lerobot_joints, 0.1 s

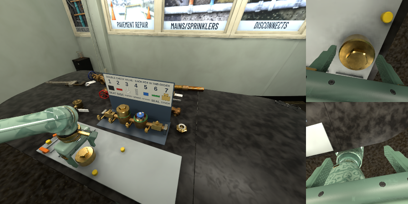R joints 160 61 -95 116 -112 157 -168, 339 -285 408, 0 -1 -100, -25 -97 0, 110. L joints 93 72 -91 122 111 -98 -22, 432 327 45, -2 0 -100, -98 22 1, 85. Torso joints 201. Base. Head 6 36. Camera 216 9 499, 80 8 -59, 10 -100 0
{"right_j1.pos": 160.5, "right_j2.pos": 61.2, "right_j3.pos": -94.7, "right_j4.pos": 115.8, "right_j5.pos": -111.5, "right_j6.pos": 156.6, "right_j7.pos": -168.4, "right_grip.pos": 100, "left_j1.pos": 93.1, "left_j2.pos": 72.0, "left_j3.pos": -91.4, "left_j4.pos": 122.1, "left_j5.pos": 110.9, "left_j6.pos": -98.3, "left_j7.pos": -21.8, "left_grip.pos": 77, "t1.pos": 201.3, "forward.pos": 0.0, "left.pos": 0.0, "turn_left.pos": 0.0, "pan.pos": 5.7, "tilt.pos": 36.0}

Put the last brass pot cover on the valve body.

{"right_j1.pos": 160.5, "right_j2.pos": 61.2, "right_j3.pos": -94.7, "right_j4.pos": 115.8, "right_j5.pos": -111.5, "right_j6.pos": 156.6, "right_j7.pos": -168.4, "right_grip.pos": 100, "left_j1.pos": 92.2, "left_j2.pos": 71.8, "left_j3.pos": -91.5, "left_j4.pos": 121.7, "left_j5.pos": 109.6, "left_j6.pos": -97.3, "left_j7.pos": -22.3, "left_grip.pos": 77, "t1.pos": 201.3, "forward.pos": 0.1, "left.pos": -0.1, "turn_left.pos": 0.0, "pan.pos": 5.6, "tilt.pos": 36.0}
